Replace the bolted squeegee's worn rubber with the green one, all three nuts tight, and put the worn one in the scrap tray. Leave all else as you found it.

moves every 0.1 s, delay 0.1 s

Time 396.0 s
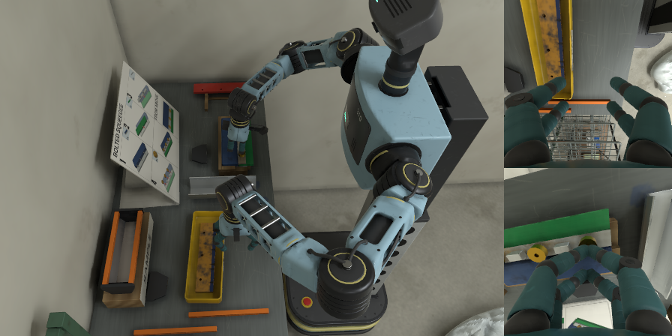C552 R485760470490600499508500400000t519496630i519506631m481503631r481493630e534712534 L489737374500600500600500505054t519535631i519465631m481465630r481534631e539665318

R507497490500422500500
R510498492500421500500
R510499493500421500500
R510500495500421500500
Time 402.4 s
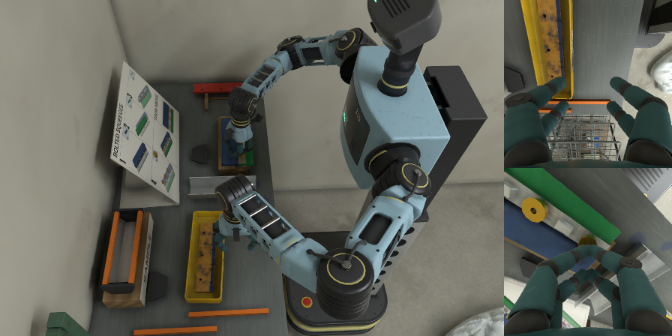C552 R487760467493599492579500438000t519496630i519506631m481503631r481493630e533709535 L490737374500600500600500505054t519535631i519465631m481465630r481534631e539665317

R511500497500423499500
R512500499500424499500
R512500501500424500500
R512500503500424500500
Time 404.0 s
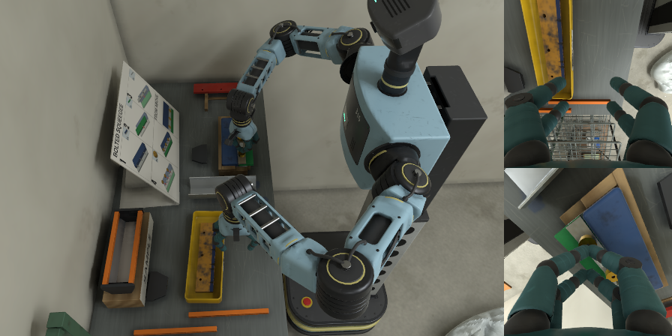C552 R492760475503599510406500534000t519496630i519506631m481503631r481493630e526697537 L490737374500600500600500505054t519535631i519465631m481465630r481534631e539665317

R489499501501423500500
R490499498500423500500
R491500496500423499500
R493500494500428499500
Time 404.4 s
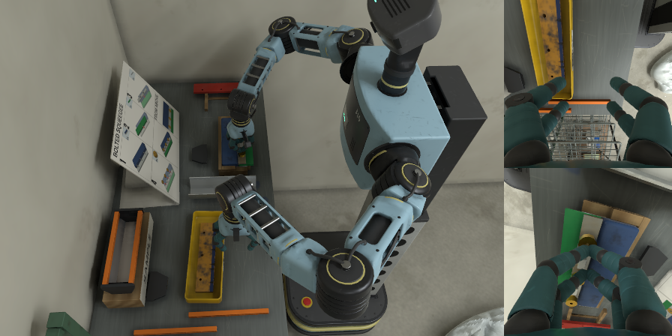C552 R488760475495599509414500450000t519496630i519506631m481503631r481493630e525694537 L490737374500600500600500505054t519535631i519465631m481465630r481534631e539665317

R495505495500448500500
R498509498500475500500
R502509502500514500500
R507508505500546500500
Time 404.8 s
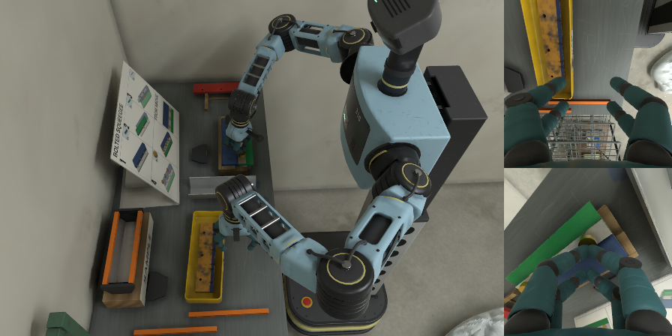C552 R486761473492599506440500420000t519496630i519505631m481503631r481493630e525693537 L490737374500600500600500505054t519535631i519465631m481465630r481534631e539665317

R510507507500568500500
R511507506501577501500
R512507504501580500500
R513507501501581500500
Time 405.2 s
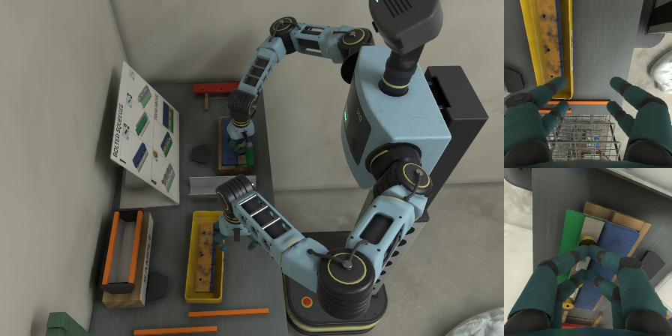C552 R489761475498600509401500486000t518496630i519505631m481503631r481493630e526696537 L490737374500600500600500505054t519535631i519465631m481465630r481534631e539665318

R512507499501581500500
R512507496501581500500
R510507494501581499500
R509507492501581499500e503510497
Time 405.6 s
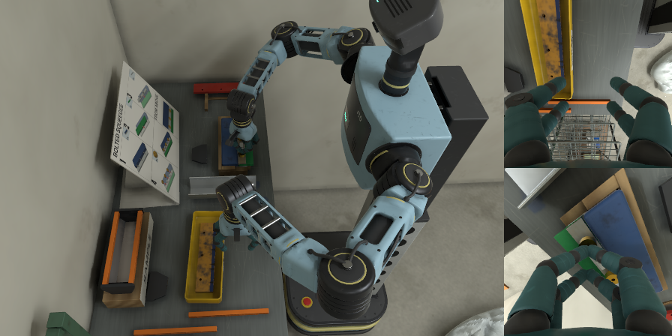C552 R493761474506600506428500569000t518496630i519505631m481503631r481493630e528699537 L490737374500600500600500505054t519535631i519465631m481465630r481534631e539665318

R506507491501581499500
R504507490501581499500
R502507490500581498500
R500507490500581498500
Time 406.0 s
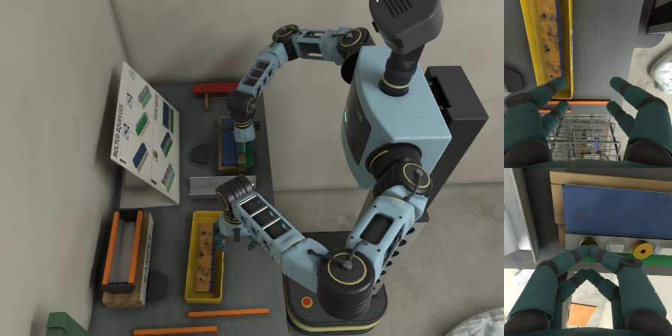C552 R494761470508600499509500600000t518496630i519505631m481503631r481493630e529702536 L490737374500600500600500505054t519535631i519465631m481465630r481534631e539665318

R497507491499581498500
R495507492499581499500
R494507493499581499500
R492507495499581499500
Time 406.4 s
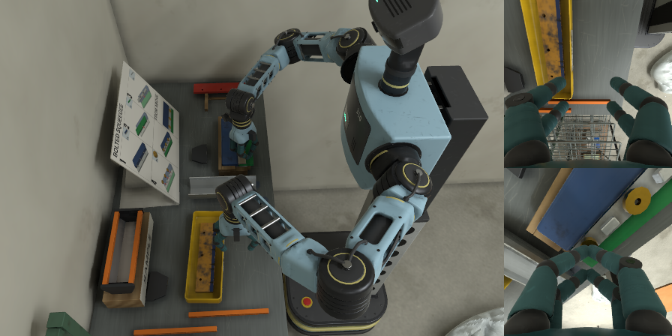C552 R492761467504600492584501555000t518496630i519505631m481503631r481493630e531705536 L490737374500600500600500505054t519535631i519465631m481465630r481534631e539665318

R491507497498581499500
R491507499498581500500
R491507502498581500500
R491507504498581501500
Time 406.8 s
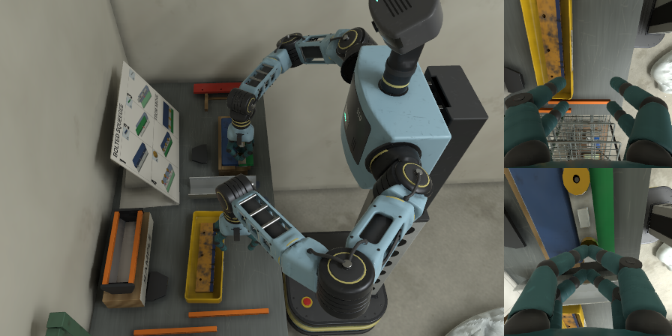C552 R488761467496600492595501468000t519496630i519505630m481503631r481493630e533709535 L490737374500600500600500505054t519535631i519465631m481465630r481534631e539665318

R492507506498581501500
R493507508498581501500
R495507509498581501500
R497507510499577501500
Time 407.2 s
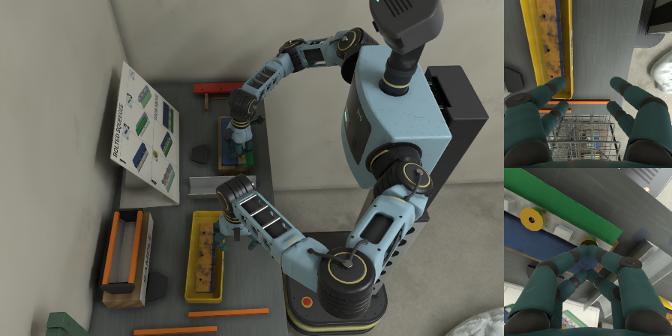C552 R486761470491600497534501406000t519496630i519505630m481503631r481493630e535713533 L490737374500600500600500505054t519535631i519465631m481465630r481534631e539665318

R498507507499556502500
R499507504500532502500
hold
hold
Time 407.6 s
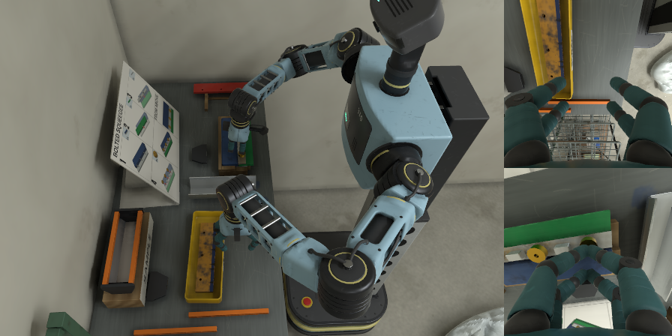C552 R486761471490600502487501401000t519495630i519505630m481503631r481493630e536716531 L490737374500600500600500505054t519535631i519465631m481465630r481534631e539665318

hold
hold
hold
hold
hold
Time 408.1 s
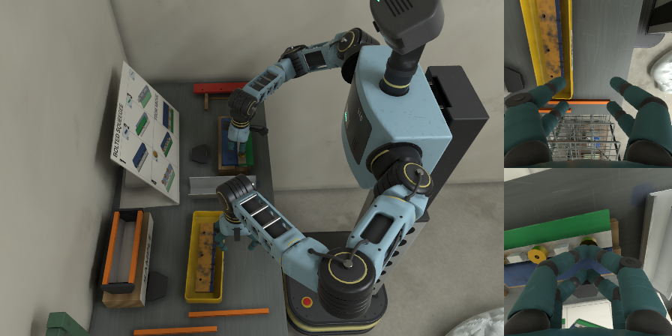C552 R486761471490600502487501401000t519495630i519505630m481503631r481493630e536716531 L490737374500600500600500505054t519535631i519465631m481465630r481534631e539665318

R499500498500489502500t500515492i500478487m500479487r500521488
R499495496500476503500t500502497i500493495m500494495r500507495
R501493494499459506500t499486500i500512500m500514500r500489500
R504492493498448508500t500479501i500520501m500522501r500481501
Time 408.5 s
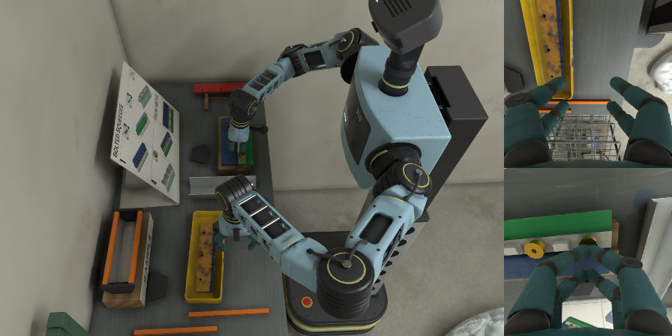C552 R485760470488599499509500400000t519492630i519507630m481506630r481492630e536715533 L489737374500600500600500505054t519535631i519465631m481465630r481534631e539665318

R508493494496440509500i500519501m500520501
R508495494495436509500
R508498495494434506500
R508499496495433503500
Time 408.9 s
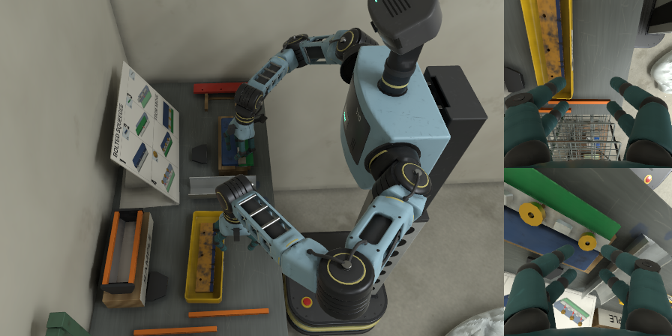C552 R487758468484597484571500429034t519474631i519525631m481525631r481475631e539709540 L490737374500600500600500505054t519535631i519465631m481465630r481534631e539664317

R508500498497433501500
R508500498498432500500
R509501499499431500500
R509501500499431500500
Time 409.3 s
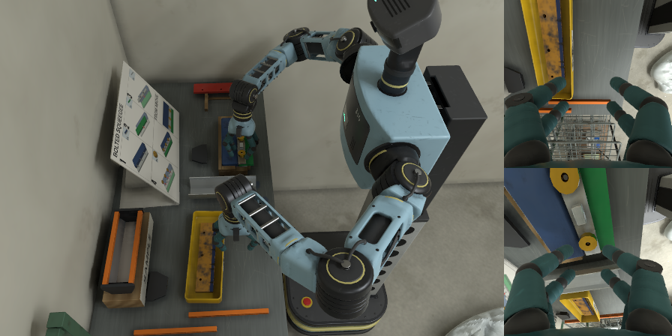C552 R490759467500597475600500498035t519474631i519526631m481526631r481474631e538706541 L490737374500600500600500505054t519535631i519465631m481465630r481534631e539664317

R509501502500432500500
R508501504500436500500
R507502504500446500500
R505504504500459500500
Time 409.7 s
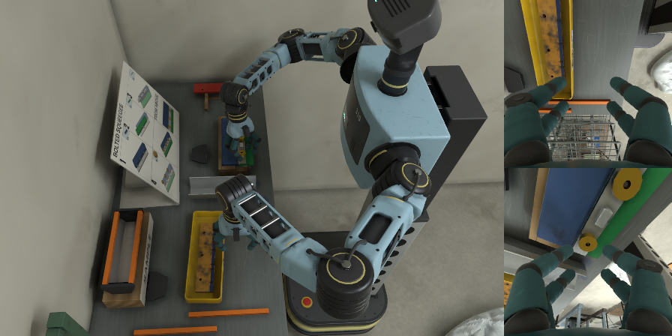C552 R493759468517597481576500565035t519474631i519526631m481526631r481474631e533705538 L490737374500600500600500505054t519535631i519465631m481465630r481534631e539664317

R503510502500475500500
R502514501
R502512500
R501507501
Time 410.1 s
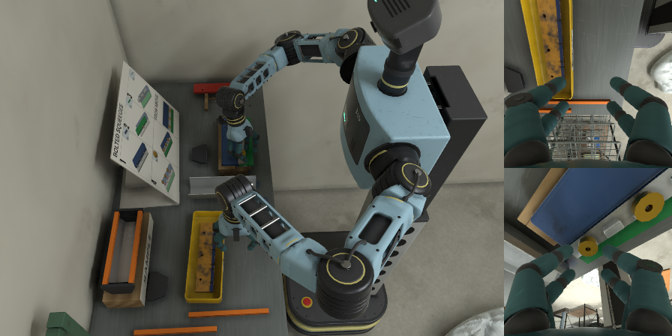C552 R493763468521597485559500580035t519474631i519526631m481526631r481474631e531706536 L490737374500600500600500505054t519535631i519465631m481465630r481534631e539664317

hold
hold
hold
R501500500t500506500i500494500m500494500r500506500
Rt500504499i500497499m500497499r500504499
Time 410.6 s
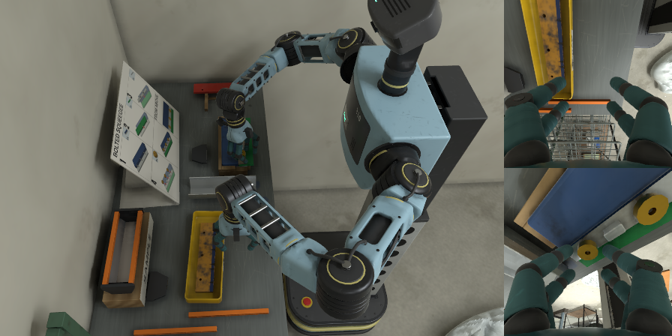C552 R493763468520597485560500580034t519475631i519525631m481525631r481475631e531706536 L490737374500600500600500505054t519535631i519465631m481465630r481534631e539664317

Rt500509497i500487496m500487496r500514496
Rt500516494i500476491m500476491r500525490
Rt500520492i500470486m500470486r500530485
Ri500474487m500478489r500521489
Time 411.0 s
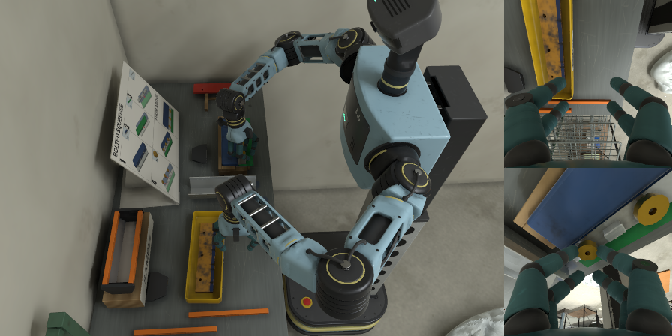C552 R493764468520597485560500580018t519482629i519517629m481506625r481495625e531706536 L490737374500600500600500505054t519535631i519465631m481465630r481534631e539664317

Rt500519493i500473487m500485493r500515493
hold
Ri500472487
Rm500485492r500515492
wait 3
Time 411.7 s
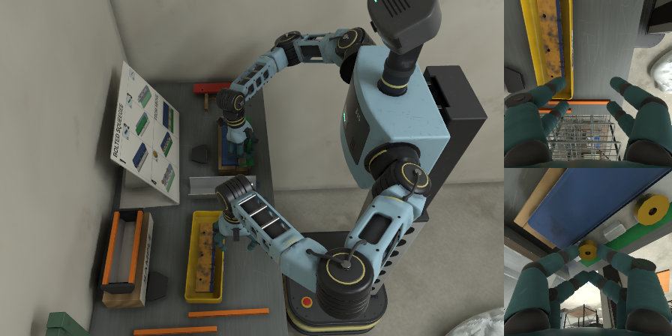C552 R493763468520597485560500580018t519483630i519517630m481506626r481495626e531706536 L490737374500600500600500505054t519535631i519465631m481465630r481534631e539664317

hold
R501500500500502500500
R500500499500511500500
R499500498500521500500
R499500498500529500500
R498500498500532500500
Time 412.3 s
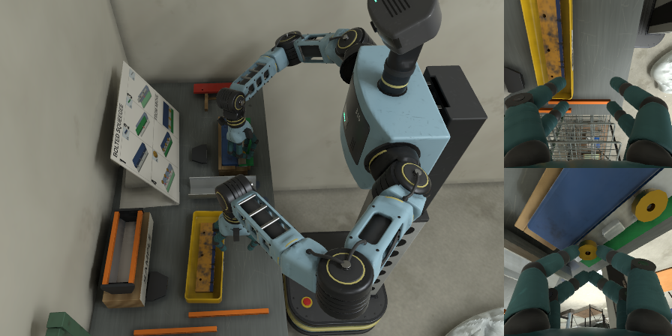C552 R493764468518597482570500571018t519483630i519517630m481506626r481495626e533707537 L490737374500600500600500505054t519535631i519465631m481465630r481534631e539664317

R498500498500534500500
R498500498500534501500
R498500498500534501500
R497500499499533501500
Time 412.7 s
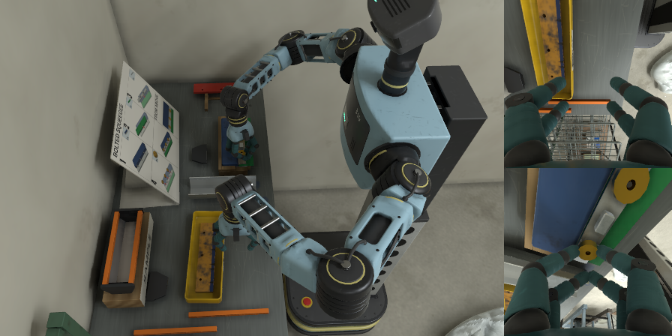C552 R492764467510597477592500540018t519483630i519517630m481506626r481495626e536707539 L490737374500600500600500505054t519535631i519465631m481465630r481534631e539664317

R497500499499534500500
R497500500499532500500
R498500500500523500500
hold
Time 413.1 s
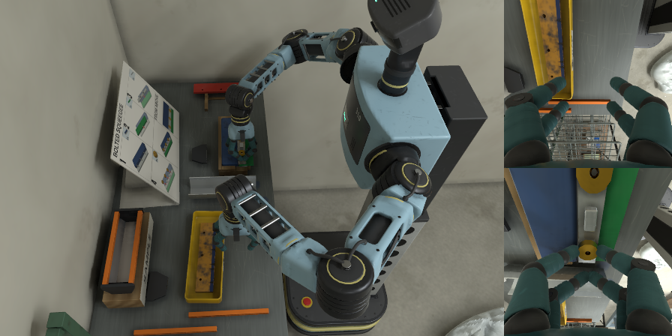C552 R490764467501597474600500504018t519483630i519517630m481506626r481495626e538707540 L490737374500600500600500505054t519535631i519465631m481465630r481534631e539664317

R500500500500505500500
hold
hold
hold
